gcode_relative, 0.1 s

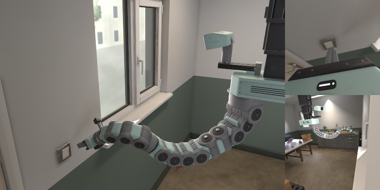R 815 409 1255, 86 0 -51, 0 -100 0, 0. Base. Camera 49 1137 1867, 46 -83 -32, -88 -48 0

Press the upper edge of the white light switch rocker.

G91 G1 X11.4 Y5.3 Z-10.5
